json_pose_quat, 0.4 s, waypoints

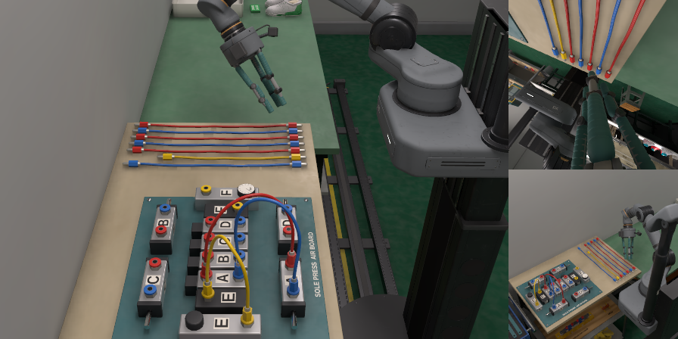R 397 -152 85, -53 37 -76, 63 -44 -65, 28. Base. Camera 453 1197 853, 0 -81 -59, -100 0 1
{"arm": {"position": [0.397, -0.152, 0.085], "rotation": [0.305, -0.833, -0.434, 0.159], "gripper": 0.028}, "base": [0.000, 0.000, 0.000]}

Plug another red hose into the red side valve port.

{"arm": {"position": [0.383, -0.172, 0.066], "rotation": [0.311, -0.697, -0.589, 0.265]}}
